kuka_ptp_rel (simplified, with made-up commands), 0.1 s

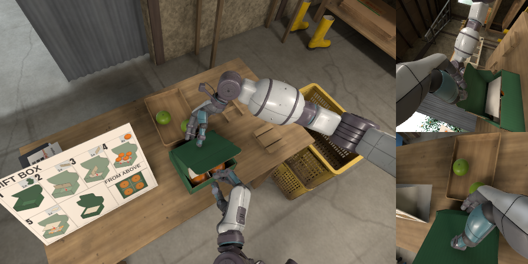R joints 57 31 -44 82 72 -80 68, 723 -67 103, -44 72 -54, 67 -13 -73, 86, tips 21 5 153, 30 111 155, 6 110 154. L joints 37 53 -59 139 -14 -36 20, 518 20 222, 80 -16 -58, -19 85 -49, 5, tips 22 -45 153, 30 -69 155, 6 -71 154. Torso joints 536. Base. Camera 424 229 910, 34 -35 -87, -66 -75 5

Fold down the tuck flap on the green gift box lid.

R: PTP_REL {A1 0.03, A2 0.03, A3 0.02, A4 0.08, A5 0.00, A6 -0.02, A7 0.04}
R: GRIP(85.8)
L: PTP_REL {A1 -2.18, A2 -2.27, A3 1.44, A4 0.62, A5 -2.29, A6 -2.26, A7 2.18}
L: GRIP(0.0)
L: SET_thumb({thumb_x 0.0, thumb_y -1.5, thumb_z 0.1})
L: SET_index({index_x 0.0, index_y 1.0, index_z 0.1})
L: SET_middle({middle_x 0.0, middle_y 2.5, middle_z 0.1})
